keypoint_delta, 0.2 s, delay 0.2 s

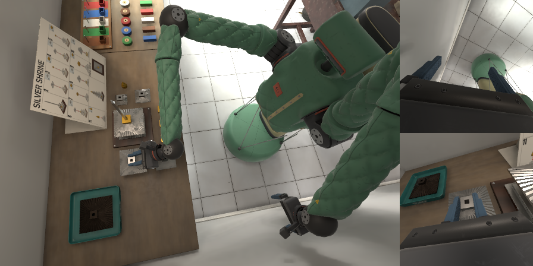R -228 803 123, -87 47 -15, -17 0 98, 29. L 393 751 -83, 0 100 0, -38 0 93, 110. Base. Camera 880, 8 95 30, 100 -9 0

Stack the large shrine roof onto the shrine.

R501404513495501527505500471 L500500500500500500500500500 B500500500
